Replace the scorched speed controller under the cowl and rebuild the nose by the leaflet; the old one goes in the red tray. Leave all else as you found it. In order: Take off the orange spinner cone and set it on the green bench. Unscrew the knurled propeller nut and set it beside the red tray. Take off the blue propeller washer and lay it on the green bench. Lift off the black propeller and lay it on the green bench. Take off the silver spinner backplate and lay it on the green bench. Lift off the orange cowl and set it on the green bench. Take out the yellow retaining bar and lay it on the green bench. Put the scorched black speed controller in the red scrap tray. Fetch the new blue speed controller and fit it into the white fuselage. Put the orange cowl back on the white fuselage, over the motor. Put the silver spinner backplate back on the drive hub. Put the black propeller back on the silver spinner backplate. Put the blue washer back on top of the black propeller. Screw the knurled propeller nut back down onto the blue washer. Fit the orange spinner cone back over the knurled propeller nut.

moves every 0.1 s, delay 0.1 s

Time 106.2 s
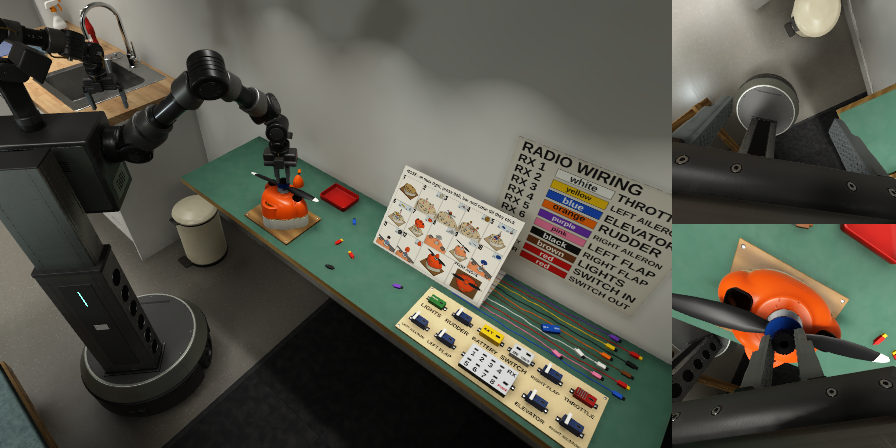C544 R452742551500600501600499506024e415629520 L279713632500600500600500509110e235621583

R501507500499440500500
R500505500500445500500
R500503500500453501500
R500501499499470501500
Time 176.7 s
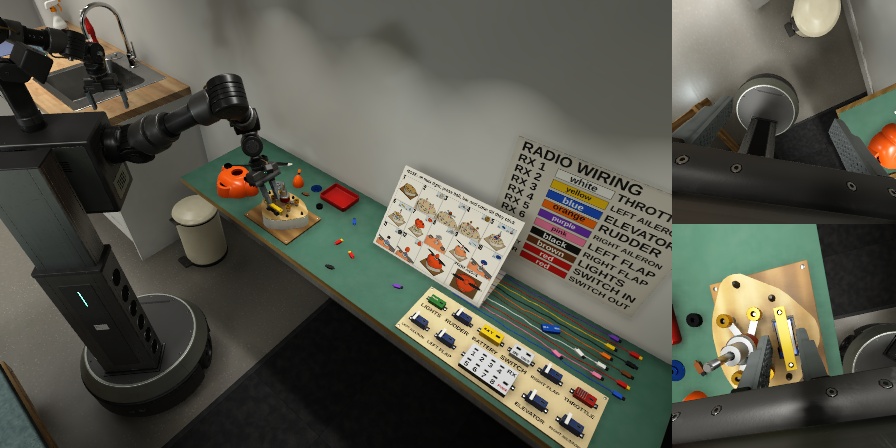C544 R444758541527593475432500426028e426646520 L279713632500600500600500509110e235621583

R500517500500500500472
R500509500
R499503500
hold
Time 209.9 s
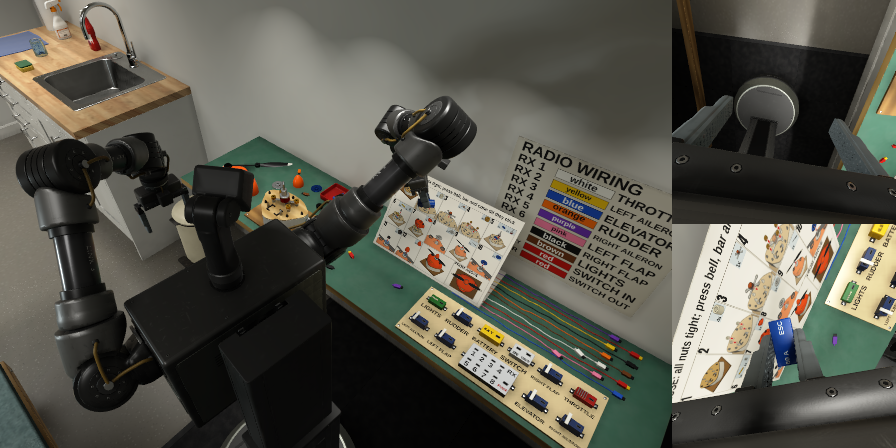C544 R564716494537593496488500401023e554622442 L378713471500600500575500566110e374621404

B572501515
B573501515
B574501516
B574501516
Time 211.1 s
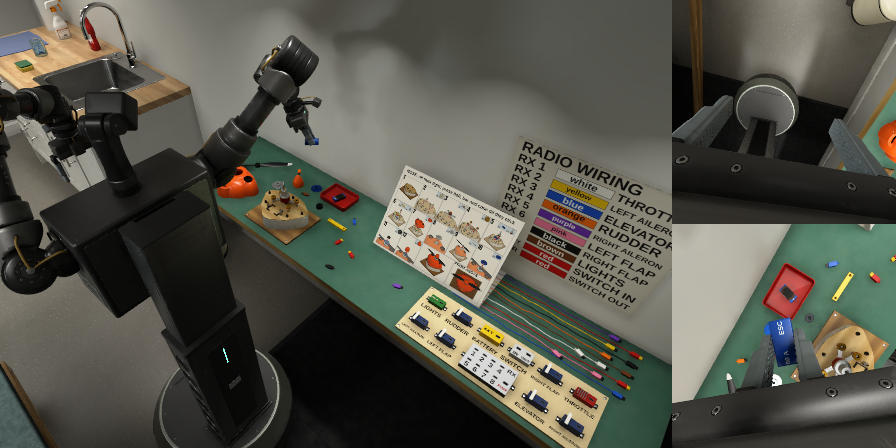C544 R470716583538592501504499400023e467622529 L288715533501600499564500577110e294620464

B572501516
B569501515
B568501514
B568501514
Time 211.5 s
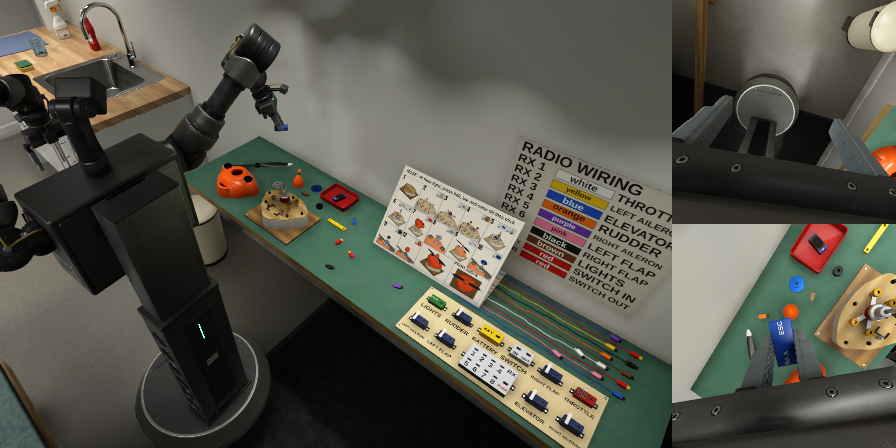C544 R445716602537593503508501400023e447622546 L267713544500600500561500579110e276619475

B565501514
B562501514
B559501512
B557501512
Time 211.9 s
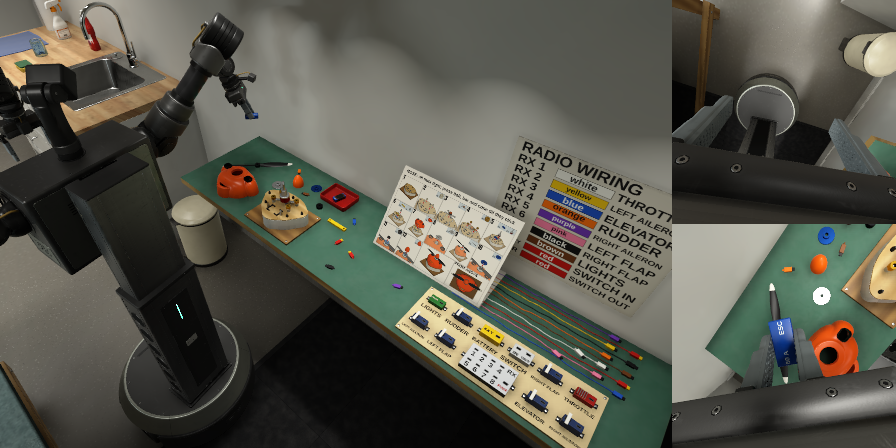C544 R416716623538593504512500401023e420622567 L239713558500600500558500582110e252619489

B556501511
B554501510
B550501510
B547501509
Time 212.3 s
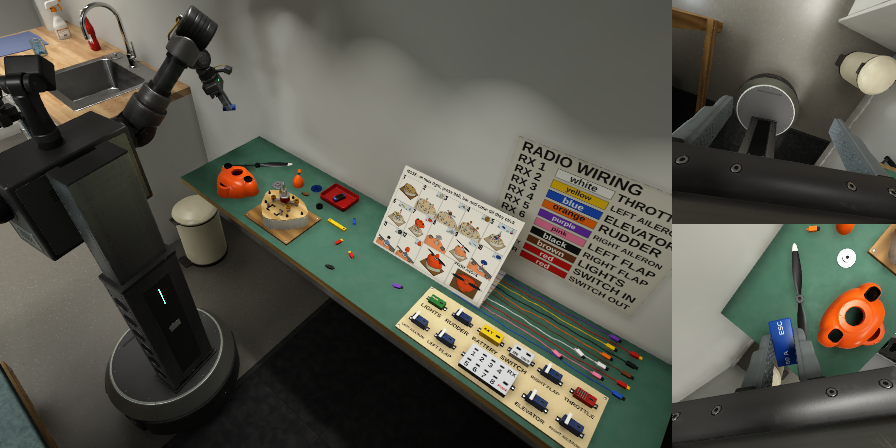C544 R391716640537593506515500401023e396622583 L217713568500600500554500584110e232619499

B544501508
B540501507
B537501507
B535500506
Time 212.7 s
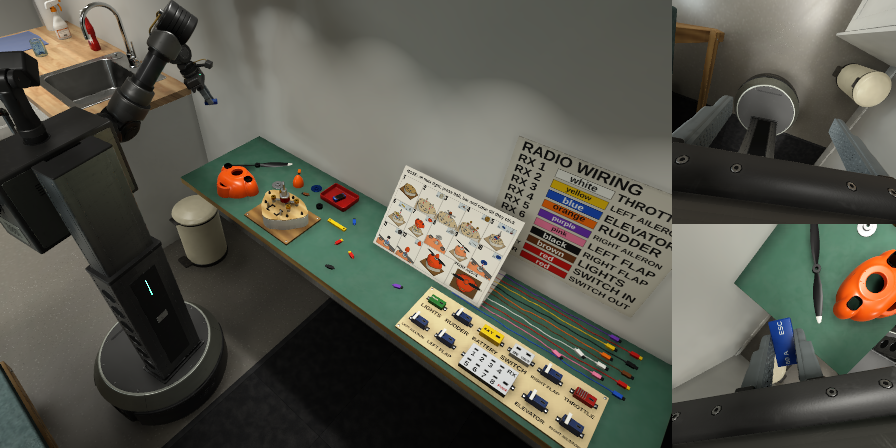C544 R371716651537593507518501402023e375622598 L199713574500600500552500585110e214621509

B530500505
B526500505
B522500505
B520500505
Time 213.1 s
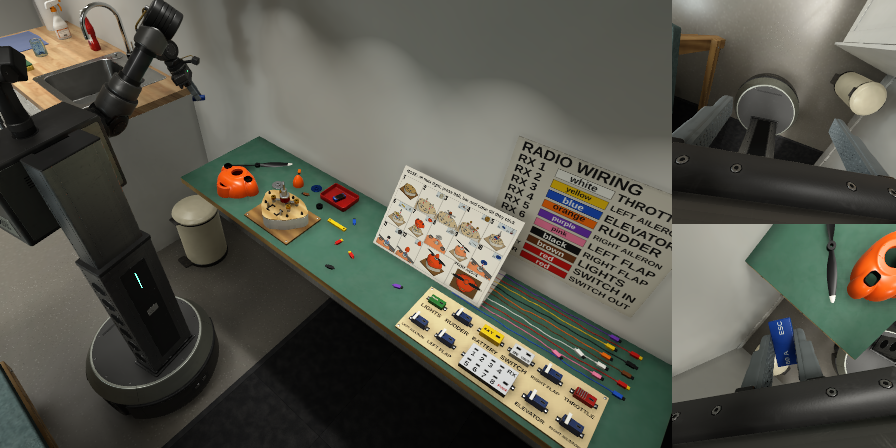C544 R358716658537593508520500402023e362622607 L188713579500600500551500586110e202621514

B516500504
B512500503
B508500503
B504500503
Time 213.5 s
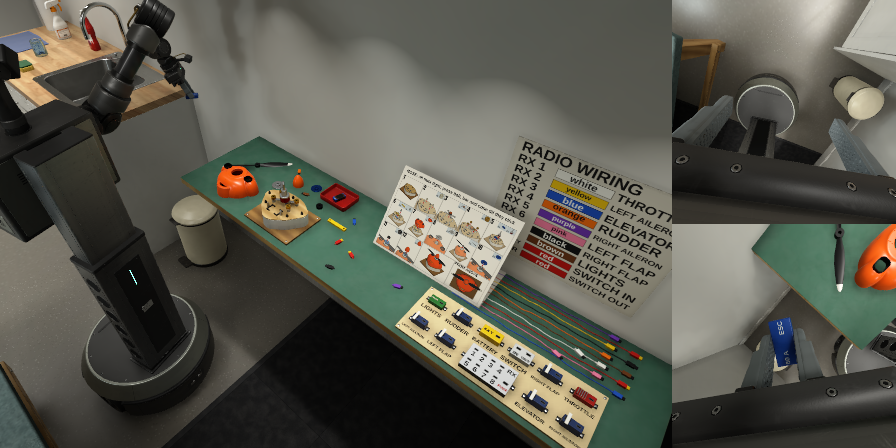C544 R351716663537593508521500402023e355622611 L181714582500600500550500587110e196621517

B501500499
B500500492
B500500482
B500500472
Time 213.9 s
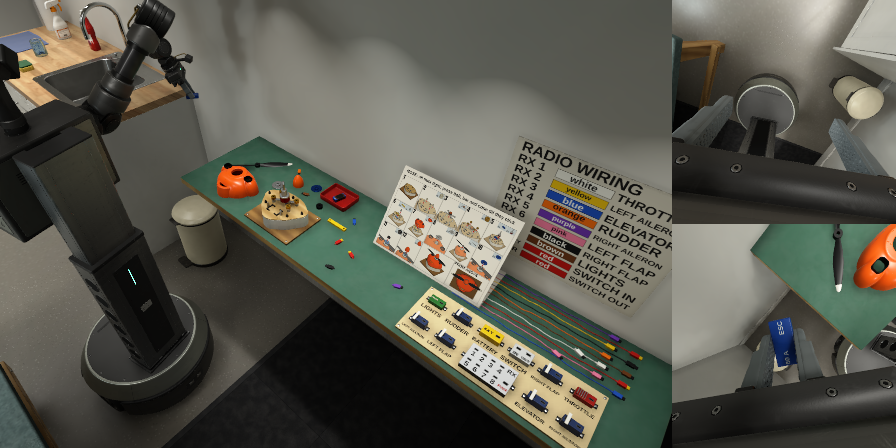C544 R353716662537593508519500402023e354622611 L182713583500600500551500586110e195621518

R502500500 B500500462
L502499500 B500500453
B500500445
R501499499 L501500500 B500500438
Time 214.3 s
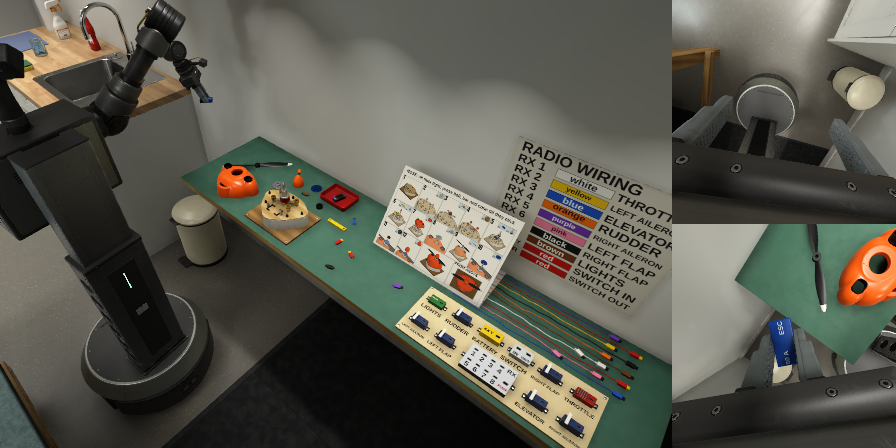C544 R374716649538593502504500400023e369622599 L193713597500600500563500577110e197621531

B500500432
R501500499 B500500428
B500500424
L500499500 B500500421
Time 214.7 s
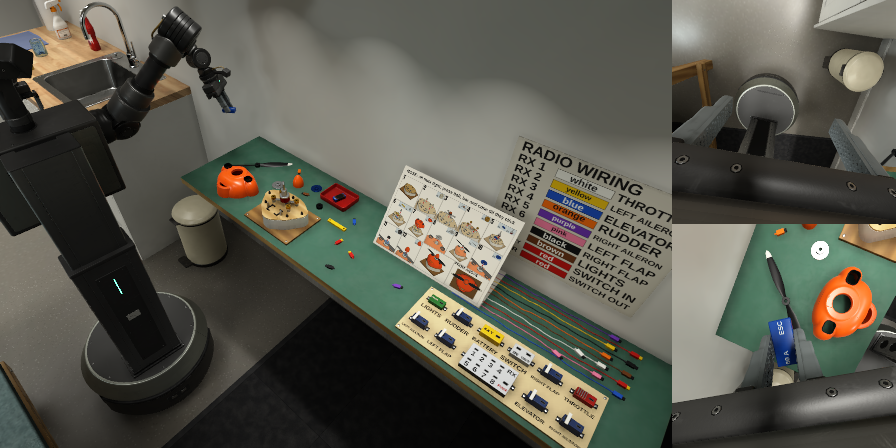C544 R398716629537593495486500401023e381622583 L211713612500600500577500564110e201621544

B500500420
B500500420
R499499499 B500500421
L500500499 B500500425
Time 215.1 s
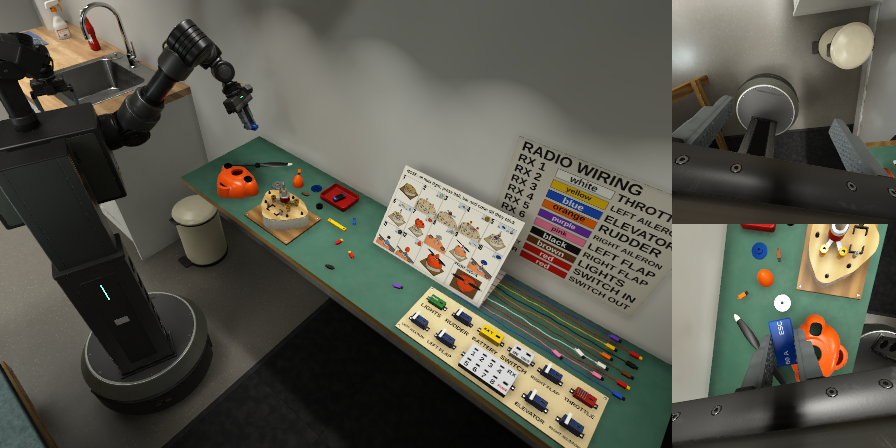C544 R423716597535593486462500408023e395622556 L237713626500600500590500543110e212621562

B500500429
B500500432
L499500500 B501500439
B501501447
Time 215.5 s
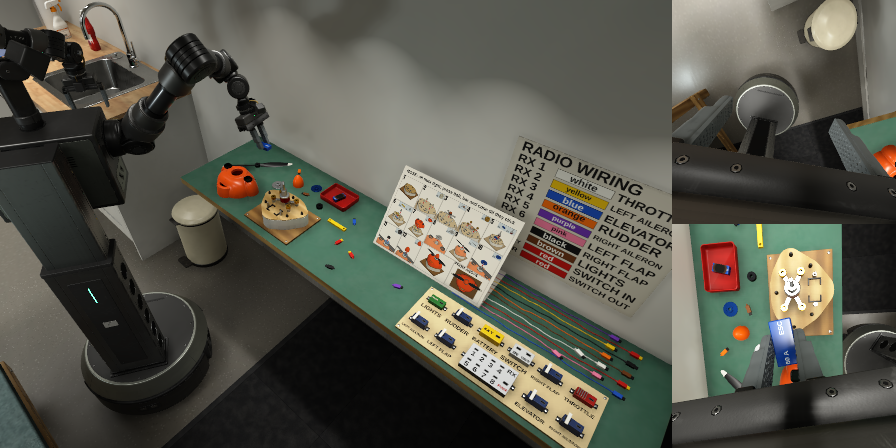C544 R438716564531593479443500418023e402622530 L263713632500600500597500523110e224621576

R499499501 B500501455
L498500500 B500501462
B500501472
R499500501 B500501482
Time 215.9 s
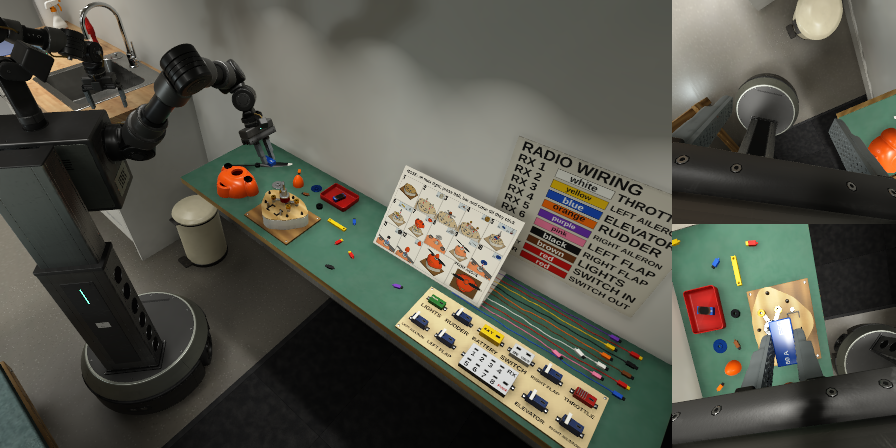C544 R443716544528593475433500426023e403622512 L278713634500600500599500510110e234621584

B500501492
R499499502 L498500501
hold
hold
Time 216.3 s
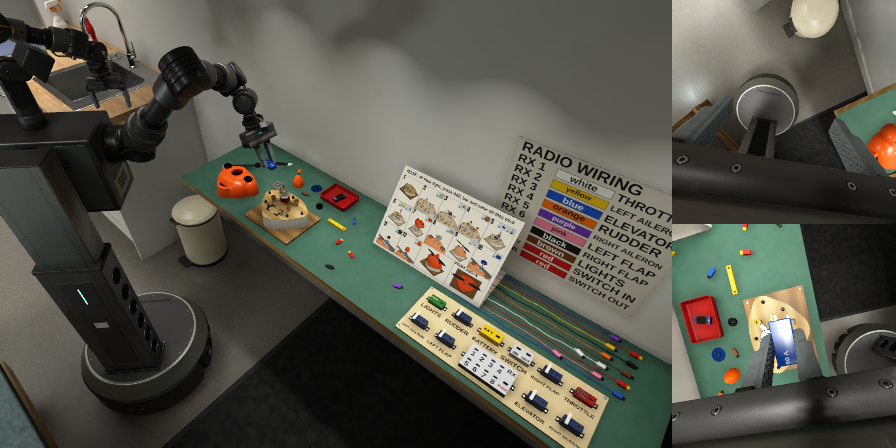C544 R444716540528593474431500427023e403622509 L281713634500600500600500508110e236621585

hold
hold
hold
hold
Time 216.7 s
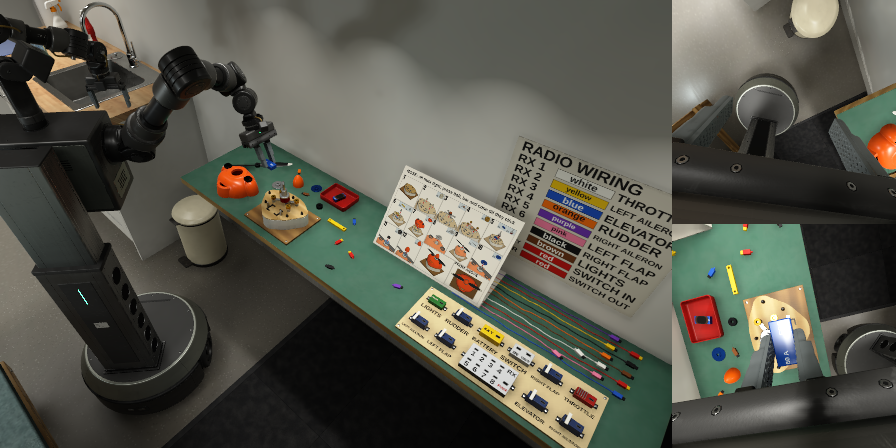C544 R444716540528593474431500427023e403622509 L281713634500600500600500508110e236621585

R499507500
R499517500
R500527500
R500533500500499500500
R500536500
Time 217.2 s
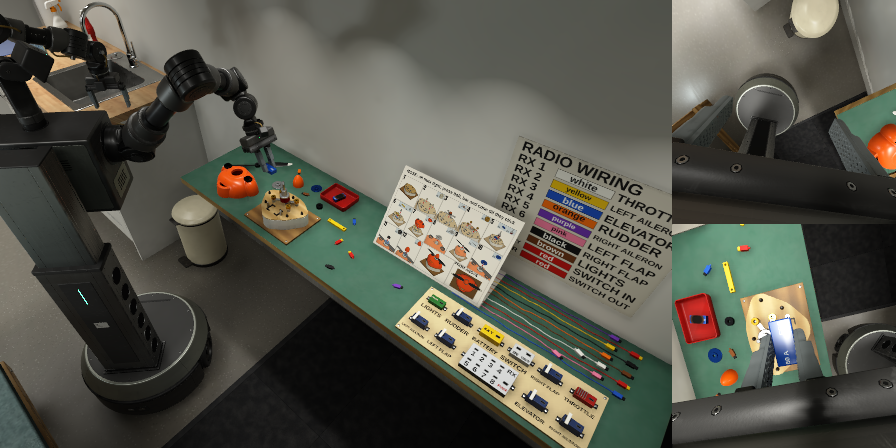C544 R444722540528593474431500427023e407625510 L280713634500600500600500508110e236621585

R499536501
R498535501
R499535500500499500500
R499536500
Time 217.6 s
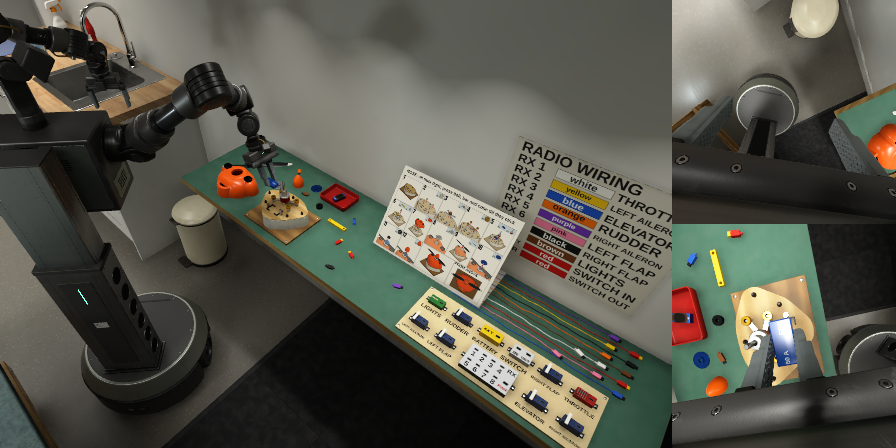C544 R444738541528593474432500427023e416634513 L281713634500600500600500508110e236621585

R499536500
R500536500
R500534500
R499529500
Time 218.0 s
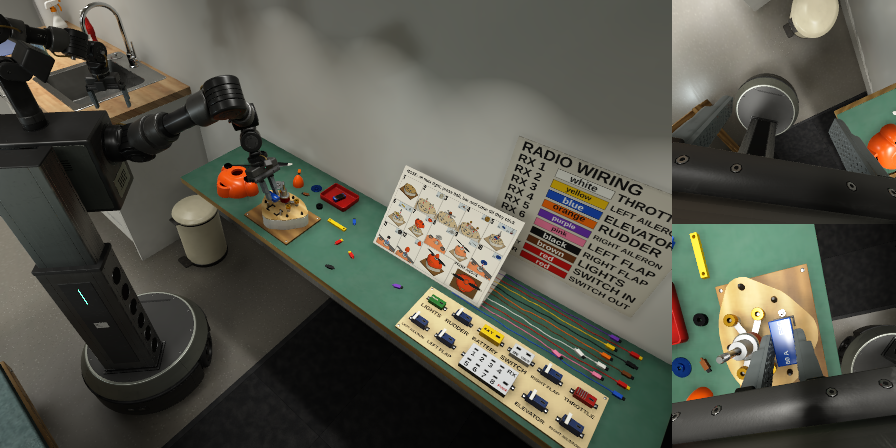C544 R444753541528593475432500426023e424644517 L281713634500600500600500508110e236621585

R499522500
R499512500
hold
hold
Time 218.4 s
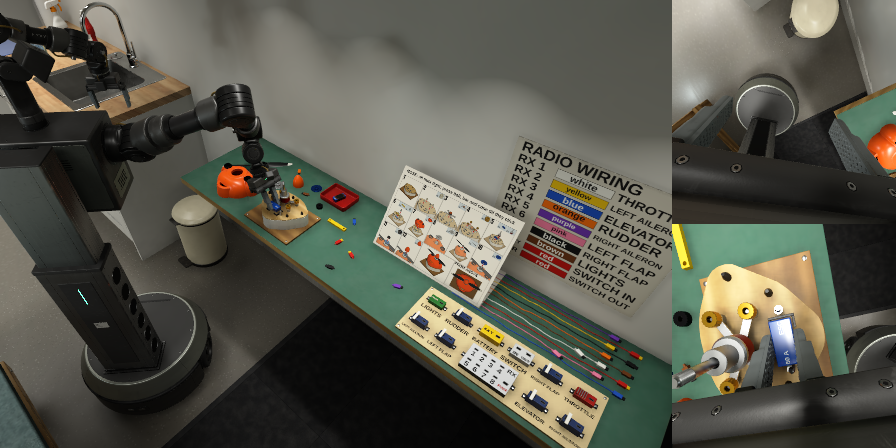C544 R444763541528593475432500426023e429651521 L281713634500600500600500508110e236621585

hold
hold
hold
R501499500
hold
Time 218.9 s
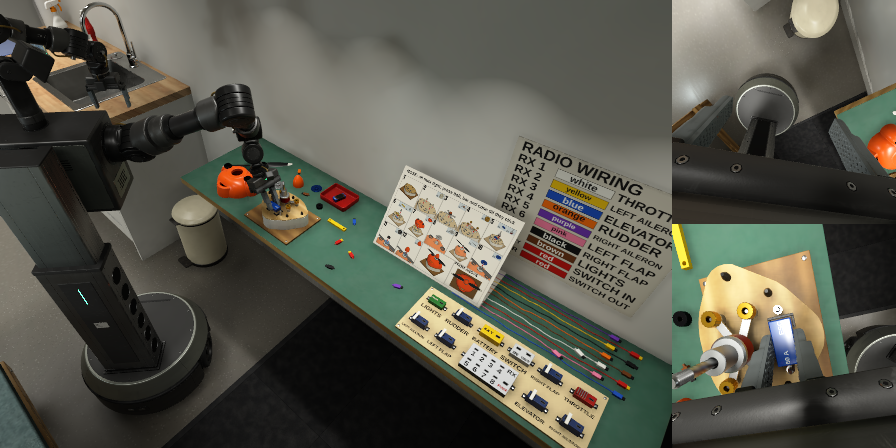C544 R443763541528593475432500426023e429651520 L281713634500600500600500508110e236621585

hold
R499499500
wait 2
R500502499
R500505499
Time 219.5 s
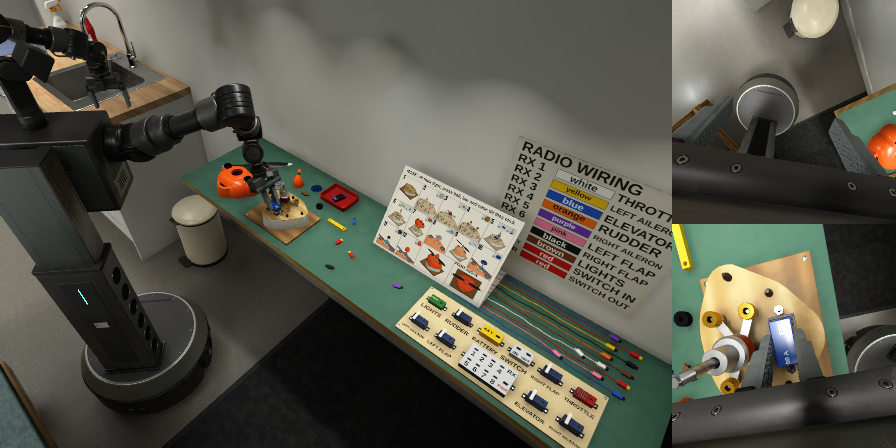C544 R444763541528593475432500426023e429651520 L281713634500600500600500508110e236621585

R500506500
R500505501
hold
hold
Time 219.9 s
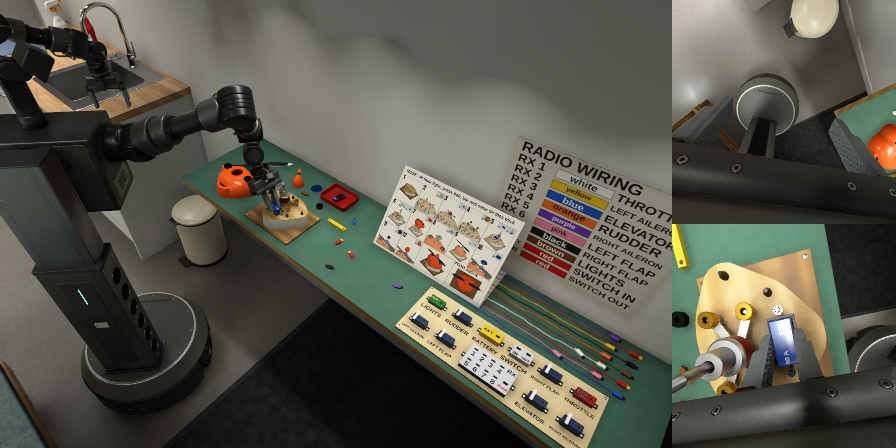C544 R444765541528593474432500426023e430653521 L281713634500600500600500508110e236621585

hold
R499501499
R499503499
hold
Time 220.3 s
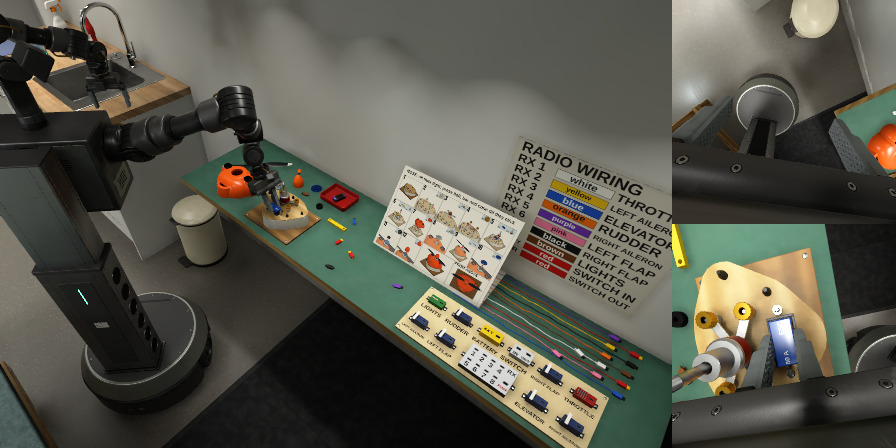C544 R444766541528593475432500426023e430653521 L281713634500600500600500508110e236621585

hold
hold
R500500500500500500515
hold
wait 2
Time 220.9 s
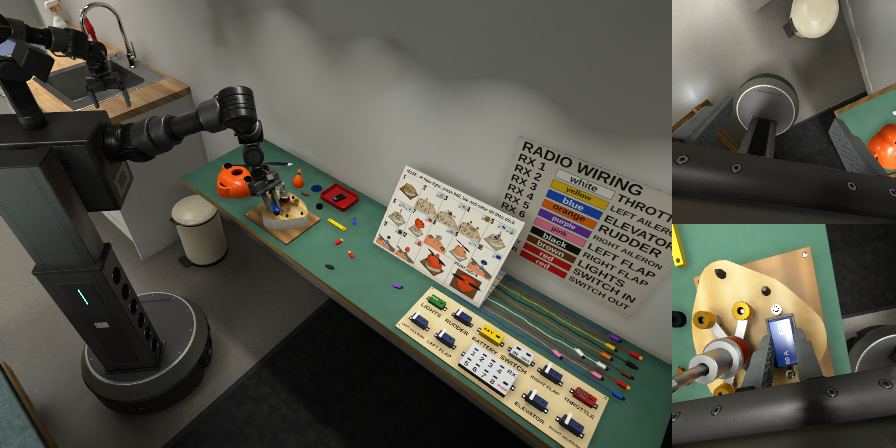C544 R444766541528593475432500426029e430653522 L280713634500600500600500508110e236621585

hold
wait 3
R500489499
R500478500
R499469500
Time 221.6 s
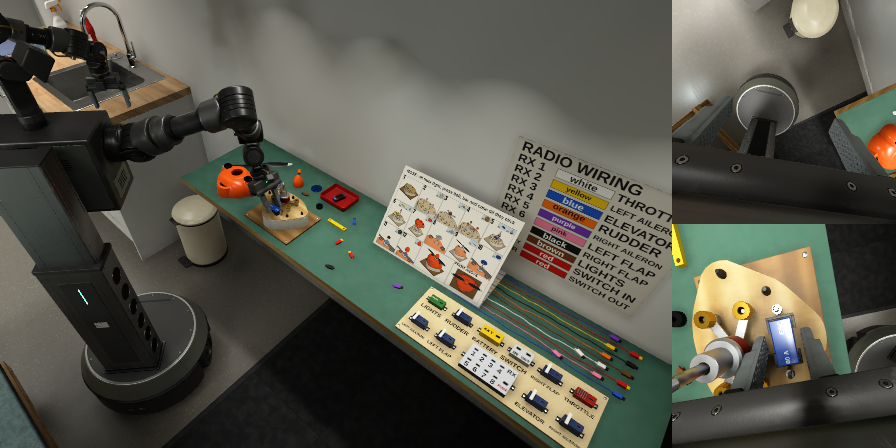C544 R444763540528593475432500426038e428650520 L281713634500600500600500508110e236621585

R500468499
R505474493
R512484487500500501490
R524493477
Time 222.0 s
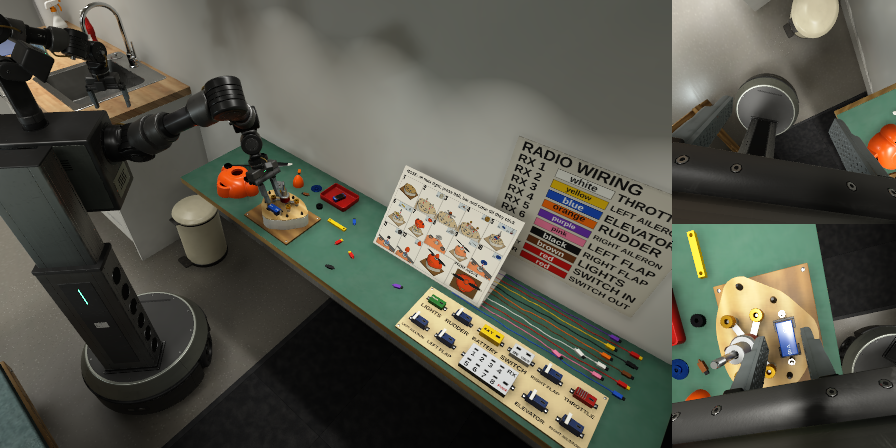C544 R444752540528593475433500426038e424643516 L280713634500600500600500508110e236621585

R537499469e494502474
R547505468e499509478
R553509473e505515489
R558514484500500499500
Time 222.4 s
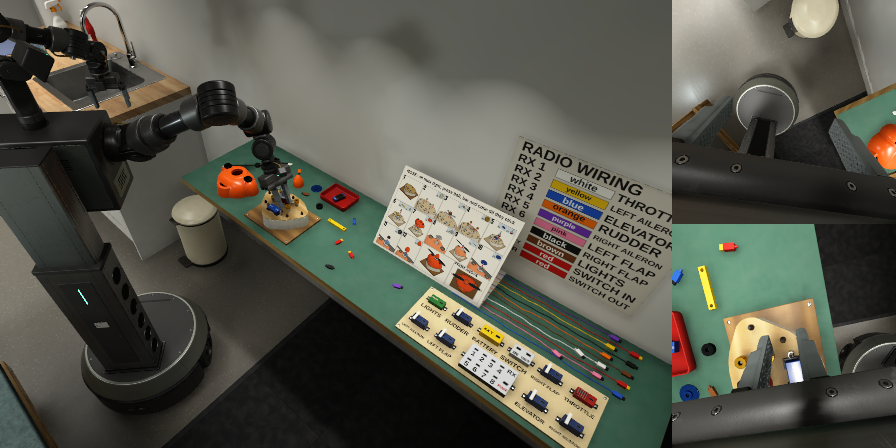C544 R458751528527593475432500426028e421643507 L280713634500600500600500508110e236621585

R559518496
R558521509
R555522519
R549525525
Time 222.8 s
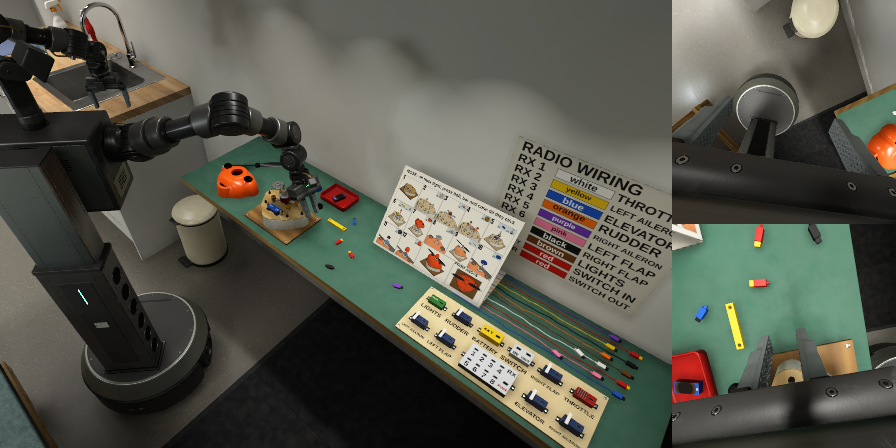C544 R482758525527593475432500426028e428654512 L280713634500600500600500508110e236621585

R541527528
R527525522
R515521514
R505512506
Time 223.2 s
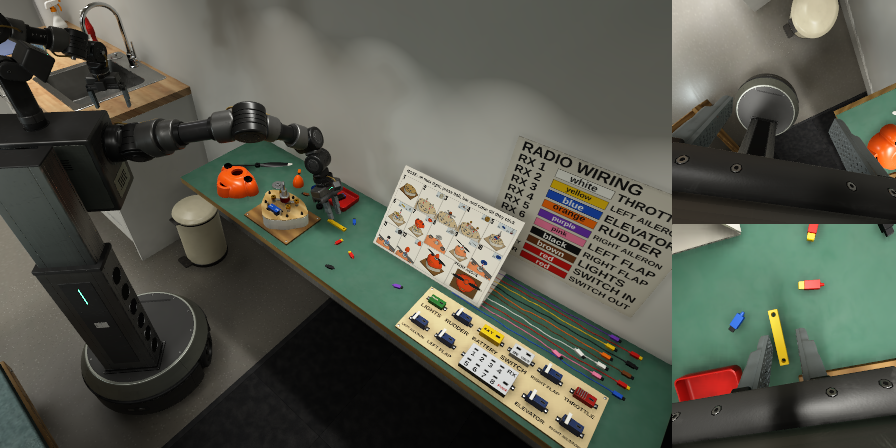C544 R500769534527593475432500426028e436669527 L281713634500600500600500508110e236621585

R501504502
hold
hold
hold
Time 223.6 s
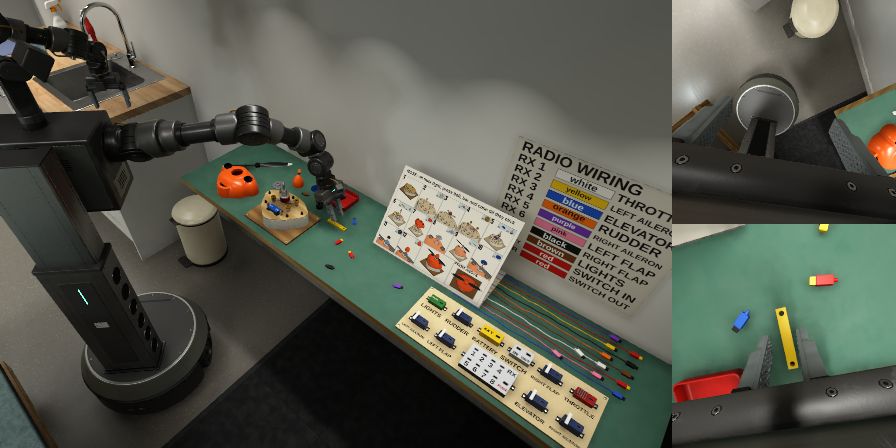C544 R501772535527593475432500426028e437672530 L280713634500600500600500508110e236621585

R499511501
R498520500500500500497
R498523500
R500518500
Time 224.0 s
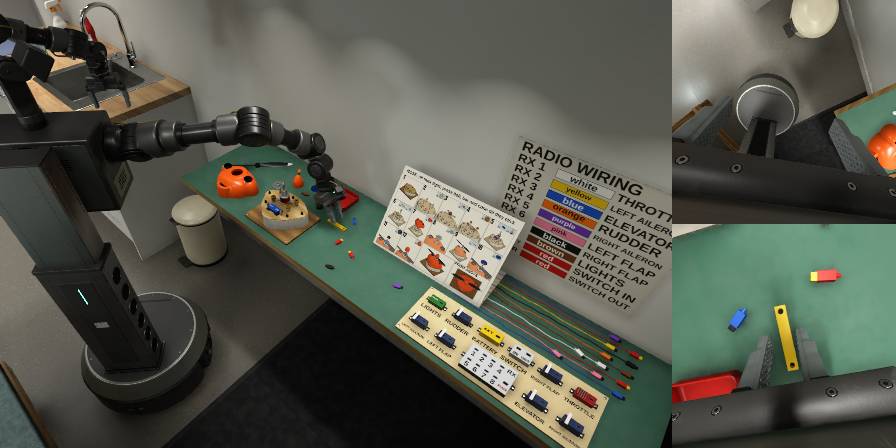C544 R501776536527593475432500426028e437674531 L280713634500600500600500508110e236621585

R500510501500500500497
hold
R499499500500500500497
hold
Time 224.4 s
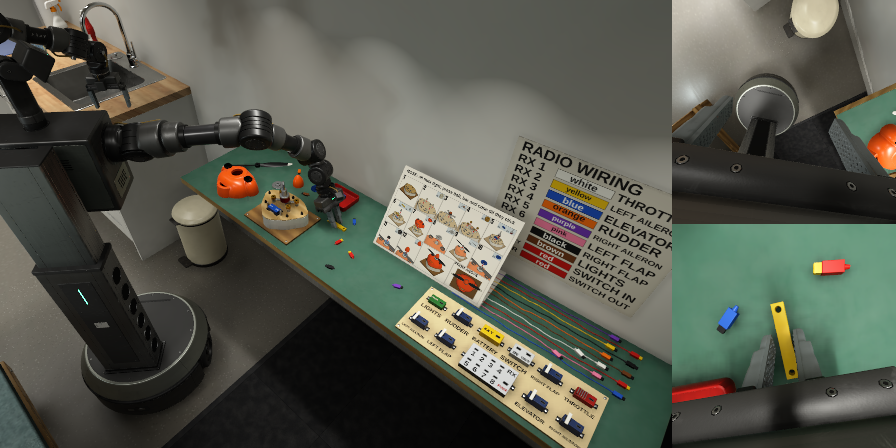C544 R501781536527593475432500426022e438678532 L281713634500600500600500508110e236621585

R500500500500500500497
R500500500
R500500500500500500497
hold
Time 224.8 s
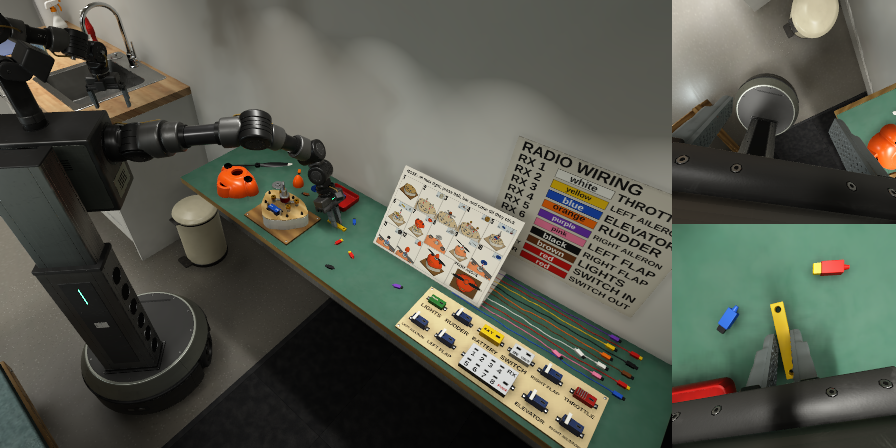C544 R501781536527593475432500426016e438678532 L281713634500600500600500508110e236621585

R499499500500500500497
R499495499
R499487499
R493476497
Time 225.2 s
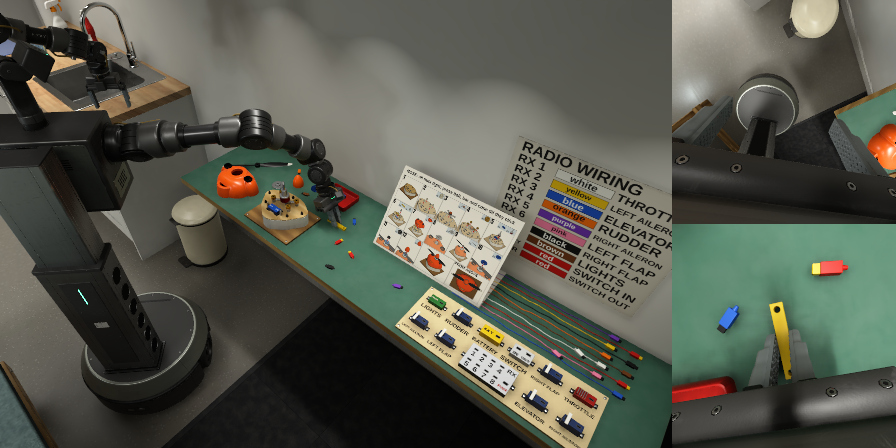C544 R501780536527593475432500426013e438677532 L281713634500600500600500508110e236621585

R482465493
R470460489
R459460488e483458464
R451464490500500500500
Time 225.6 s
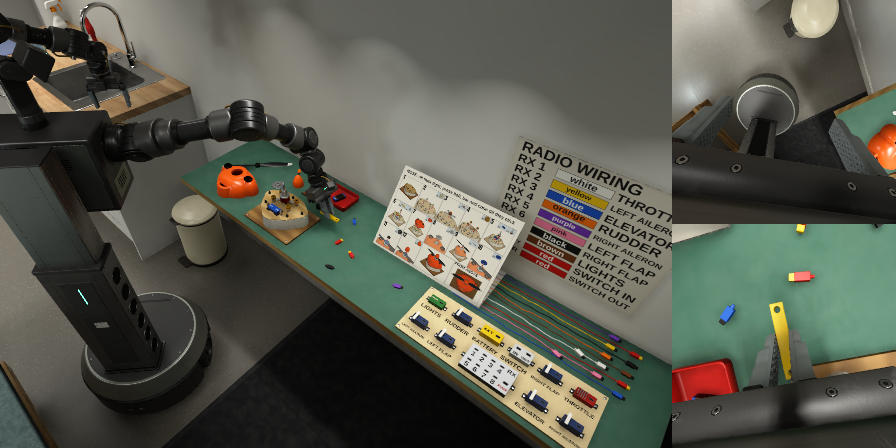C544 R490764532528593475432500426013e432661520 L281713634500600500600500508110e236621585

R446469493
R444474498
R442478504
R442484511
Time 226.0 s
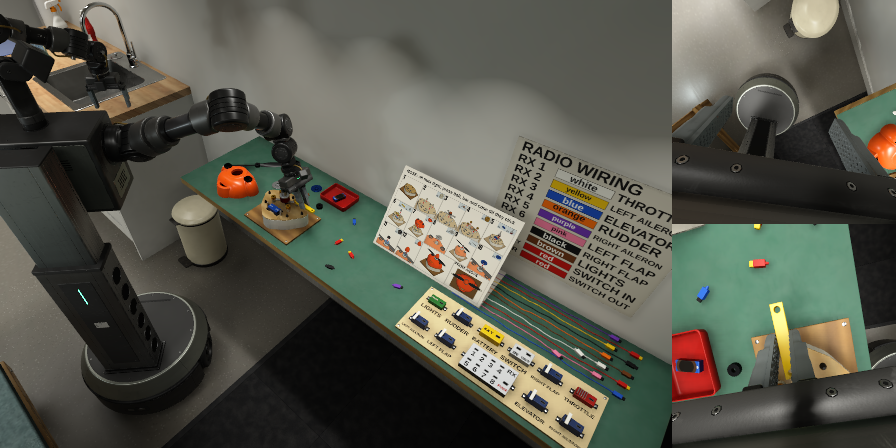C544 R466752532528593475433501426013e424647510 L280713634500600500600500508110e236621585

R443492517
R449503519
R462514517
R476520512
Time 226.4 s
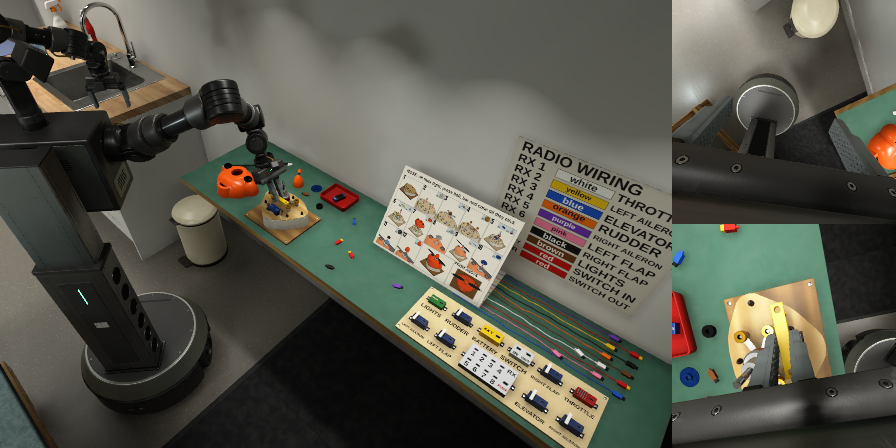C544 R448751538528592475433501426013e423644512 L280713634500600500600500508110e236621585

R488522506
R496516502
R499507500
R499501500
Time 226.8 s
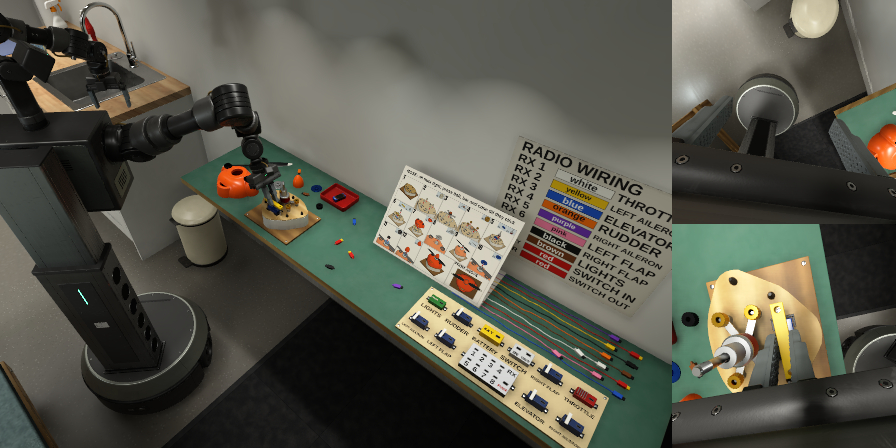C544 R444759541528593474432500426013e427649518 L281713634500600500600500508110e236621585

hold
hold
R500502500
R500505500
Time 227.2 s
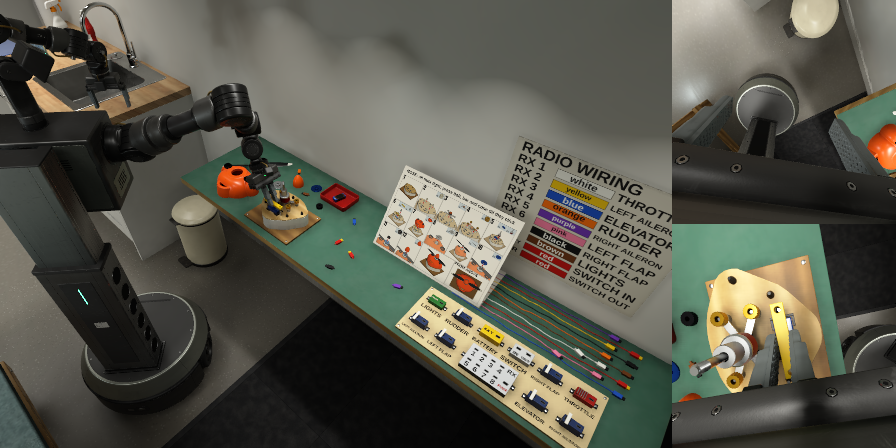C544 R443759541528593475432500426013e427650518 L280713634500600500600500508110e236621585

R500505500
R499504500
R499502500
hold
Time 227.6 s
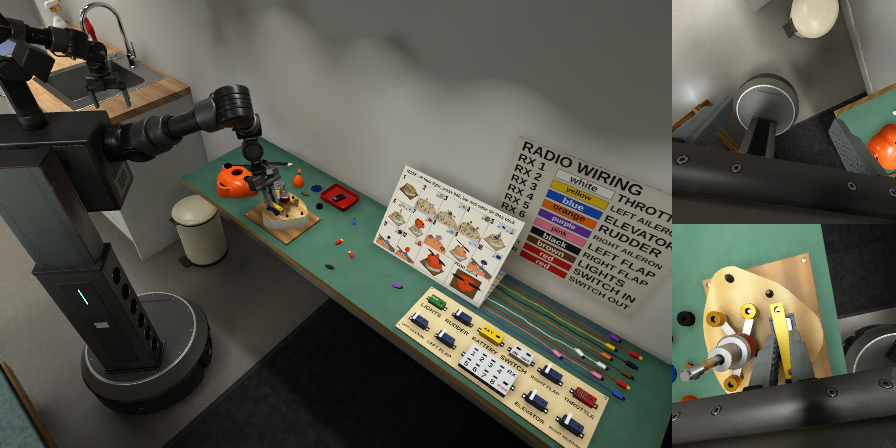C544 R443761541528593475432500426013e428651519 L281713634500600500600500508110e236621585

hold
R500503500
R500504500
R500506500
R500506500
R500503500
